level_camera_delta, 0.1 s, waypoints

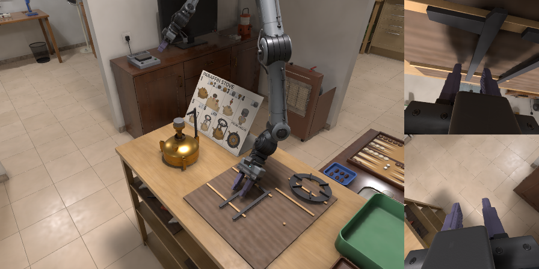R -259 541 1623, -64 76 -4, -7 0 100, 36. L 126 818 744, -50 77 -41, 63 0 -77, 34. Base. Camera 854, -1 59 81, 100 2 0

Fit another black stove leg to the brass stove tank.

R500501500500499500500 L495509496501501501500 B500500500
